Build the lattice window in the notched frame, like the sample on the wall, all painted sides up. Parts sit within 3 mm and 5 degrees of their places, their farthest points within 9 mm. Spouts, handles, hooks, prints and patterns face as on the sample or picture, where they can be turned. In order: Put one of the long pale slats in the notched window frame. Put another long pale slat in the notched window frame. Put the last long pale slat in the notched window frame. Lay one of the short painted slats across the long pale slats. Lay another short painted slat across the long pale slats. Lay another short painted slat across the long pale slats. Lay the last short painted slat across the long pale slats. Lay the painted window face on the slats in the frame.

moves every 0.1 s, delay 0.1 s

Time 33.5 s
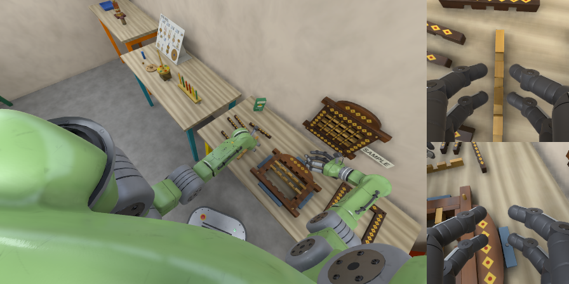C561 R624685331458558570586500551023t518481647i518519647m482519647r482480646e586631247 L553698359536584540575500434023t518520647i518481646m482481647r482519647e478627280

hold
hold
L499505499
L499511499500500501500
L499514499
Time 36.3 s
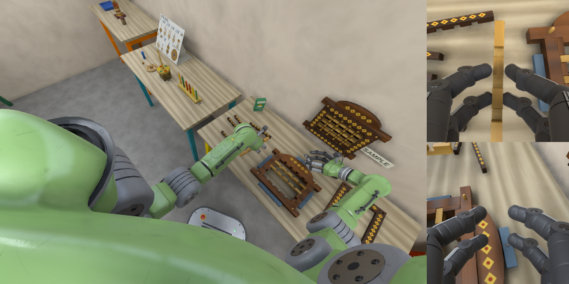C561 R623685331458558570586500551023t518481647i518519647m482519647r482480646e585631247 L559685349545585529553501415013t518515647i518486646m482488646r482512645e476624277

L513500476499520499500
L513500476499520499500
L513500477500520500500
L513500477500521500500
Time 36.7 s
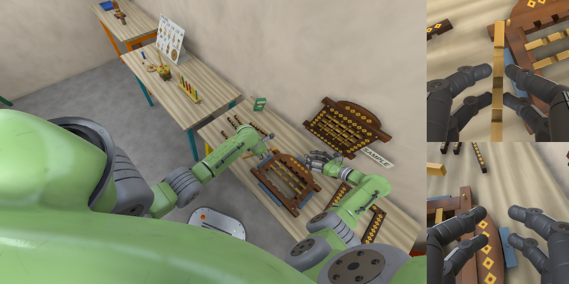C561 R623685331458558570586500551023t518481647i518519647m482519647r482480646e585631247 L565686339551585515527500404013t518515647i518486646m482488646r482512645e477625277

L513500477500521500500
L512500476499520500500
L513499476499520500500
L513500476499520500500
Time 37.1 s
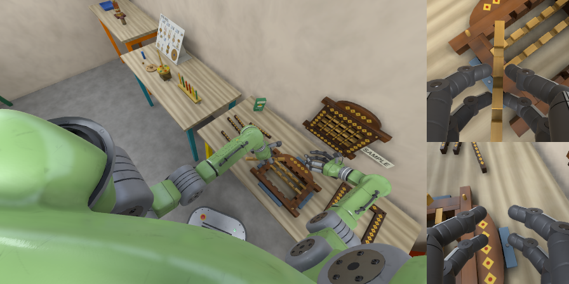C561 R623685331458558570586500551023t518481647i518519647m482519647r482480646e585631247 L571686329553585500499500400013t518515647i518486646m482488646r482512645e480624278

L514500477500520499500
L514500477500520499500
L513500477500521500500
L513499477500521500500
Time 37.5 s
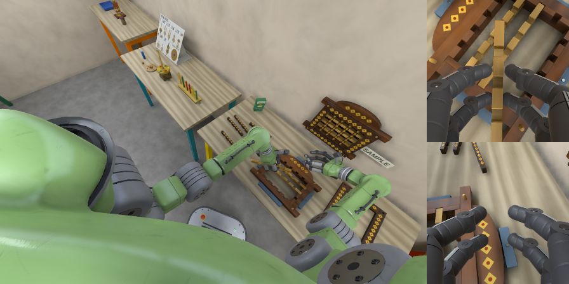C561 R623685331458558570586500551023t518481647i518519647m482519647r482480646e585631247 L577687319551585485470500404013t518515647i518486646m482488646r482512645e485623281

L514499476500520500500
L514500476499520500500
L514500476499520500500
L513503477500520500500
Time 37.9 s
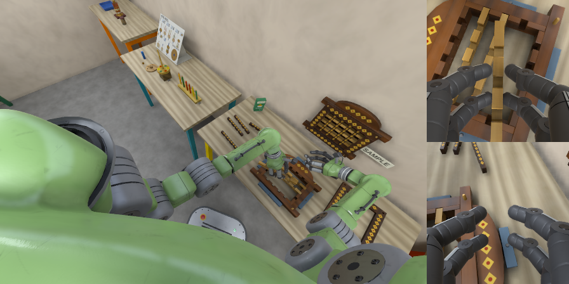C561 R623685331458558570586500551023t518481647i518519647m482519647r482480646e585631247 L584687308543585469441500419013t518515647i518486646m482488646r482512645e494620285

L513507477500519500500
L510515482500515500500
L507521487500511500500
L502516493
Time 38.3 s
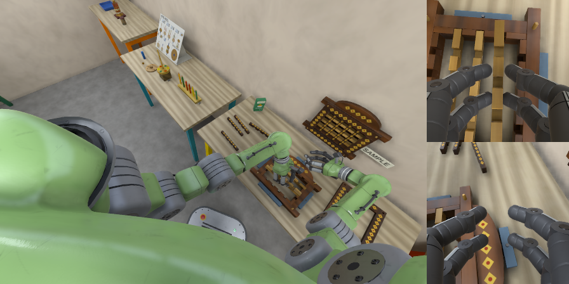C561 R623685331458558570586500551023t518481647i518519647m482519647r482480646e585631247 L588692301535585460426500433013t518515647i518486646m482488646r482512645e502618286

L500505497500502499500
hold
L498499500
L499500500
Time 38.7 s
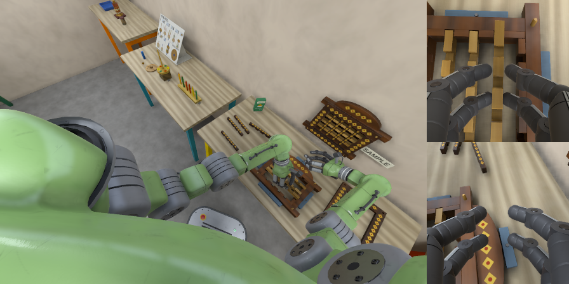C561 R623685331458558570586500551023t518481647i518519647m482519647r482480646e585631247 L589694300535584459424500436013t518515647i518486646m482488646r482512645e504618287

L500504499
L500507499501499500500
L500507499
L499506499
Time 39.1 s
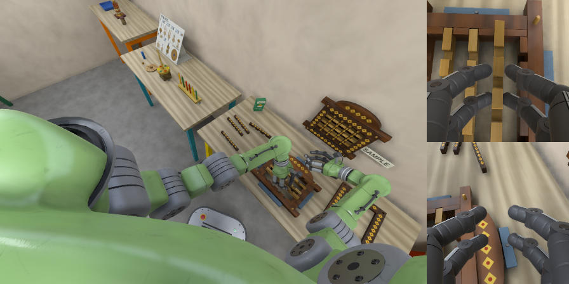C561 R623685331458558570586500551023t518481647i518519647m482519647r482480646e585631247 L589697300535585460424500435013t518515647i518486646m482488646r482512645e505619287

L499504500
L498505500
L498504500
L498504499
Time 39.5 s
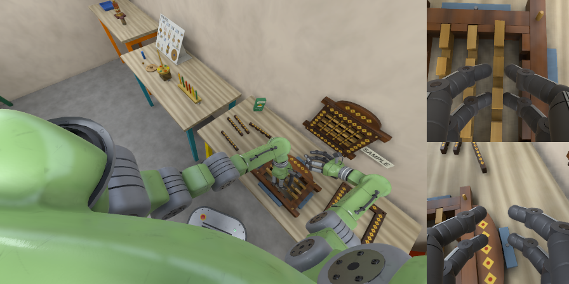C561 R623685331458558570586500551023t518481647i518519647m482519647r482480646e585631247 L589699300535585460424500435013t518515647i518486646m482488646r482512645e505619288

L499505499
L499506500
L498505500
L498504500
